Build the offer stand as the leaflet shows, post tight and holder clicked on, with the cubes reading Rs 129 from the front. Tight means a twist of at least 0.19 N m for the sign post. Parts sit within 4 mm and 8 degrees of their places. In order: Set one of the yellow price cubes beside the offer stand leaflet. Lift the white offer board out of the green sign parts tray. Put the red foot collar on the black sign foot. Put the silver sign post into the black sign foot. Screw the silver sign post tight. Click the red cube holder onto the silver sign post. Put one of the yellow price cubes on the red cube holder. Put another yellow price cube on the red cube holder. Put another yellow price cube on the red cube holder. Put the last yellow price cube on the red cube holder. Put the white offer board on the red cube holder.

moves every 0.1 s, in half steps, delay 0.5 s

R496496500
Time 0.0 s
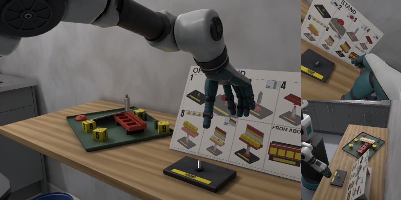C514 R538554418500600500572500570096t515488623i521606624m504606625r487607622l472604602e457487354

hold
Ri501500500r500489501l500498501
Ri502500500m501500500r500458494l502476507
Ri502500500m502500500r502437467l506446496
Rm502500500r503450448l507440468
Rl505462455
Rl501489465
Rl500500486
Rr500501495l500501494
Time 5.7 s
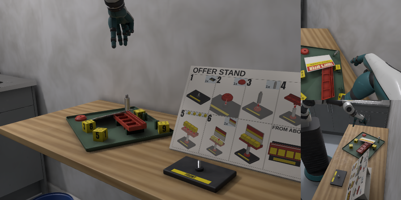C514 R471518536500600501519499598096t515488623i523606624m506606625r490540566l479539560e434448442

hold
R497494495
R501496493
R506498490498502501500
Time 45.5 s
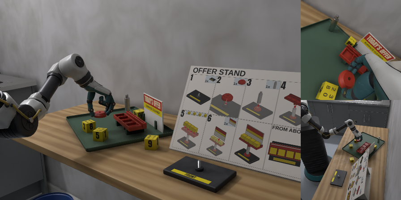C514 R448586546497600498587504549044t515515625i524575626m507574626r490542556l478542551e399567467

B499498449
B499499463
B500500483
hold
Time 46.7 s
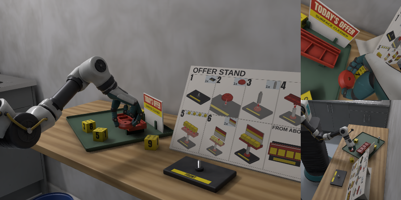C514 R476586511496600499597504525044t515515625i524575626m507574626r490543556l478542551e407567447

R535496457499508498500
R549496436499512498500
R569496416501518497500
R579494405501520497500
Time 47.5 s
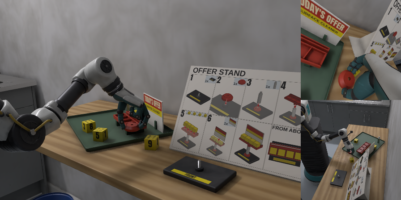C514 R484586502497600499598503519044t515515624i524575626m507574626r490543556l478542551e412567441

R586494397500522496500
R587494394500522496500
R584498398500520496500
R577500406501518497500
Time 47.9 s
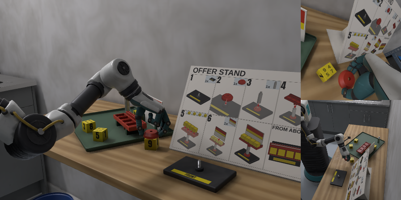C514 R500586482498600499600502505044t515515624i524575626m507574626r490543556l478542551e425564425

R565506422499516498500
R549510439499514498500
R526514466
R510510484
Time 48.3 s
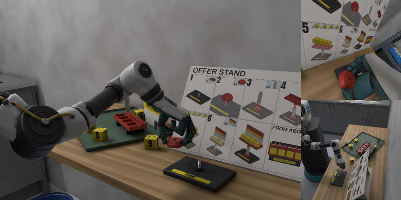C514 R518585462499600500600501490044t515515624i524575626m507574626r490543556l478542551e435556411

R502504495
R497500499
hold
hold
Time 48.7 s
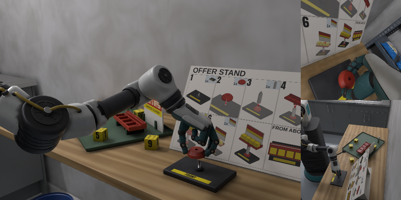C514 R530588448500600500598500480044t515515624i524575626m507574626r490543556l478542551e440550405

R497496499t502513499m499493498
hold
hold
hold
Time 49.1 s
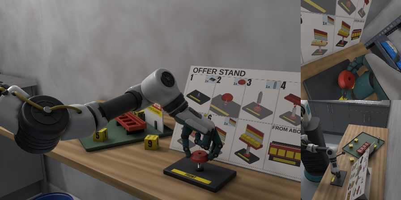C514 R531589447500600500598500480044t515515624i524575626m507574626r490543556l478542551e440549404

hold
hold
R497500499
R498504501500502500500t500513498m500494498
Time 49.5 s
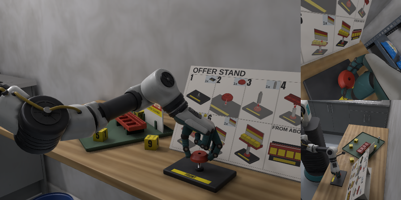C514 R531589447500600499598499480044t516515625i524575626m506573625r490543556l478542551e440550404

R496508502
R496508502
R496508500499500503500
R497508499
R498508501
R497508499
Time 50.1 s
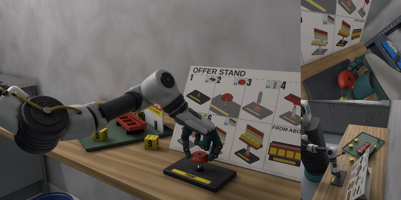C514 R531590447500600499598499480044t516515625i524575626m506573625r490543556l478542551e440550405

R497508499
R497508499
R497508499t499513498i499494499
R497508499
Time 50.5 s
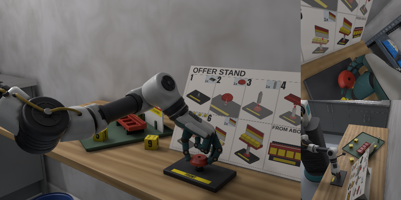C514 R531592447499600499598501479044t516515625i524574626m506573625r490543556l478542551e439550406

R497508499
R497508499
R497508499
R497508499
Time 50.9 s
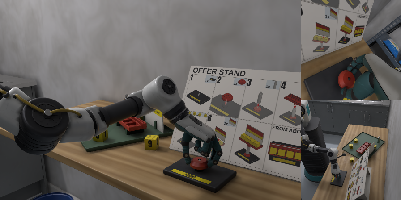C514 R531595447499600499598501479044t516515625i524574626m506573625r490543556l478542551e439551407

R496508497
R496506497
R496506497
hold
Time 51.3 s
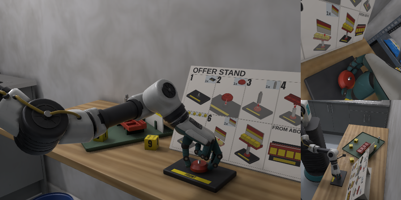C514 R531597447499600499598501479044t515514625i524574626m506573625r490543556l478542551e438552408

R497496499500500500500
hold
hold
hold
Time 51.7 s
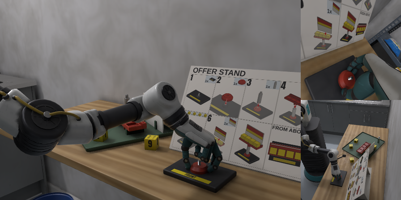C514 R531598447499600499598500480044t515514625i524574625m506573625r490543556l478542551e438552408

hold
hold
Rt500507499i500497499m500497499
Rt500499500i500499500m500499500
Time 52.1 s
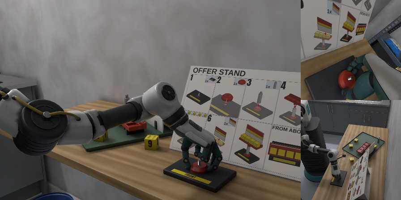C514 R531598447500600499598500480044t515514624i524574625m506573625r490543556l478542551e438552408

Rt500498500i500502500m500502500
Rt500496500i500504500m500504500
Rt500491500i500513500m500513500r500499502l500499501
Rt500492500i500514500r500500504l501497503
Rt500498500i499513500r500499503l500499504
Ri499505500m500502500r500498506l500499503
R497496499i500498500r500498505l500501504
R496492500r500499505l501499504
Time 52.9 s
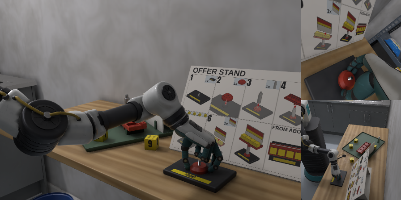C514 R531598447499600499598500479049t515511624i524576625m506575625r490543556l478542551e438552408

R496484500t500501500i500497500r500500502l501499504
R491468504500496500500r500500502
R484452512500488500500i500499500r500500501
R469436524500478500500
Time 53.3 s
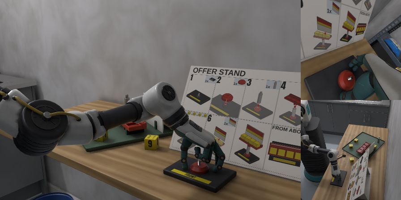C514 R531598447500600499598500480068t515506624i523591625m506586625r490541561l478540555e438553408

R455424537500466500500
R442418550500454500500
R433420559501446502500
R428422563501440502500
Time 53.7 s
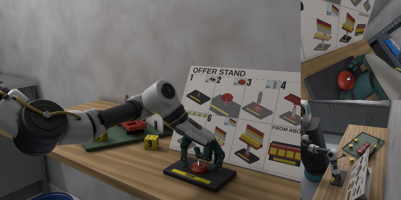C514 R530596447500600499598500480065t515507624i523587625m506586625r490540565l479539559e438552407

R427424566501438502500
R432430561501444502500
R440436555503450501500
R454450542503462501500
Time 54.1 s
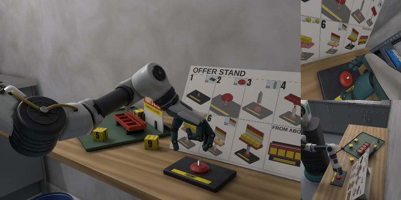C514 R523583454500600499600500500064t515507624i524586625m506586625r490540566l479539560e440548398

R467464529501474502500
R481480516501486502500
R491488509
hold
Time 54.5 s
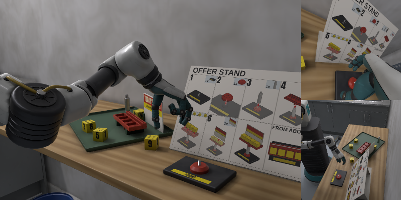C514 R510570465500600499593500538064t515507624i524586625m506586625r490540566l479539560e444539390

hold
hold
hold
hold
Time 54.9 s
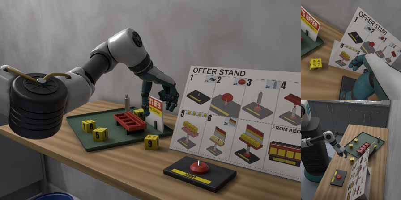C514 R504563472500600500584500555064t515507624i524586625m506586625r490540566l479539560e445535389

R498498501
R499498503
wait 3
B500500501
B502499508
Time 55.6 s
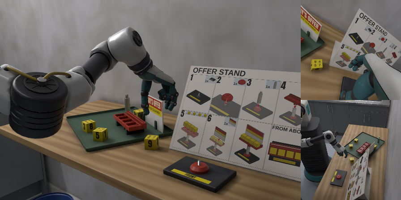C514 R503563472500600500583500555064t515507624i524586625m506586625r490540566l479539560e445535389

B505497520
B510495535
B514493549
B517492562
B518491570
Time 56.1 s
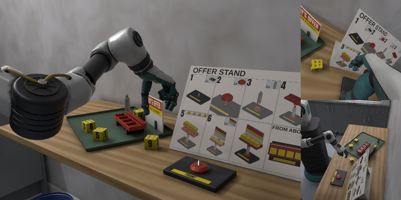C514 R504563472500600500583500555064t515507624i524586625m506586625r490540566l479539560e445536390

B520491575
B521491576
B521491576
B519491571
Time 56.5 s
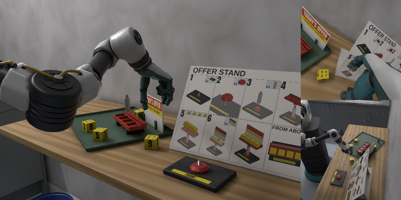C514 R502562489500600500578500563064t515507624i524586625m506586625r490540566l479539560e451536403

B516492562
B513493551
B510495538
B506497522
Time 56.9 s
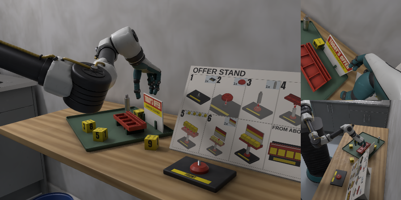C514 R492563529500600500563500577064t515507624i524586625m506586625r490540566l479539560e461536434

hold
hold
hold
hold
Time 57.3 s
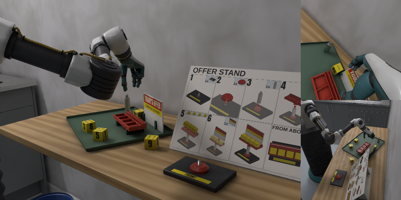C514 R477563563500600499548501588064t515507624i524586625m506586625r490540566l479539560e463536462

hold
hold
hold
hold
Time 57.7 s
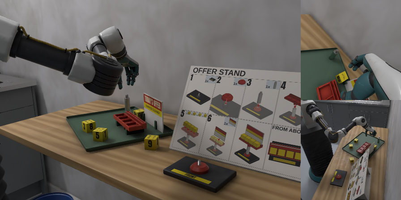C514 R473563569500600500545500589064t515507624i524586625m506586625r490540566l479539560e464535468

R498500510t500503500i500497500m500496500
R498504523t500502500i500496500m500495500
R495514551t500505500i500498500m500498500r500500499l500500499
R492522577i500496500m500496500r501500500l500501500
